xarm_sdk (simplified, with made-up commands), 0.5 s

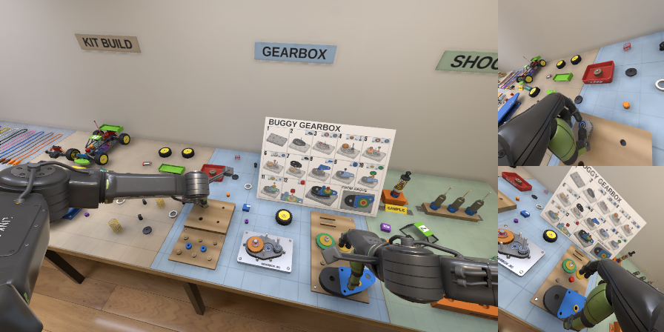R 390 -163 117, -1 0 -100, 100 1 -1, 84, tips 15 -3 125, 24 96 125, 6 97 125, -10 40 66, -21 39 60. L 558 279 38, 8 -7 -99, -71 -70 -1, 5, tips 18 -32 107, 18 -60 108, 7 -45 63, -10 -42 56, -22 -42 51. Base. Camera 106 18 627, 74 16 -65, 21 -98 0
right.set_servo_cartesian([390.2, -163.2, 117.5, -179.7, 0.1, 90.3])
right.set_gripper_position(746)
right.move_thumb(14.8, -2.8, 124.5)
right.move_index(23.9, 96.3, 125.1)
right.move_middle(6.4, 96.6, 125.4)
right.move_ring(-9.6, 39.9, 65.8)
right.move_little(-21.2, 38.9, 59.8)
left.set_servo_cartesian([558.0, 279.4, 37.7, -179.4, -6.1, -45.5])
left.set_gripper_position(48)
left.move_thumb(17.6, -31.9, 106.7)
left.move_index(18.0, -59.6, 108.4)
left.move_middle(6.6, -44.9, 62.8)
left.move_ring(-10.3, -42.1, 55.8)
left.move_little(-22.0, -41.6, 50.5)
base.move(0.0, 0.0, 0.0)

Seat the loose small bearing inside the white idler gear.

right.set_servo_cartesian([390.1, -163.3, 117.5, -179.7, 0.1, 90.3])
right.move_thumb(15.2, -2.6, 124.6)
right.move_index(23.9, 96.6, 125.1)
right.move_ring(-9.7, 39.4, 65.4)
right.move_little(-21.0, 38.8, 59.9)
left.set_servo_cartesian([558.1, 279.3, 35.9, -179.4, -6.1, -45.5])
left.set_gripper_position(0)
left.move_thumb(17.6, -36.0, 104.1)
left.move_index(19.2, -53.6, 105.7)
left.move_middle(6.7, -44.9, 62.7)
left.move_ring(-10.5, -42.3, 55.7)
left.move_little(-21.3, -40.8, 51.2)
